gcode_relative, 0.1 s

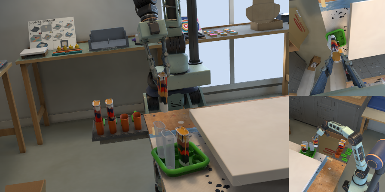R 607 -193 305, 51 3 -86, -6 100 0, 30. Base. Camera 1758 -414 632, -94 13 -33, 17 98 -10

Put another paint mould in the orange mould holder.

G91 G1 X-22.0 Y-11.5 Z0.1 A-0.1 B0.0 C-0.2 S27.1
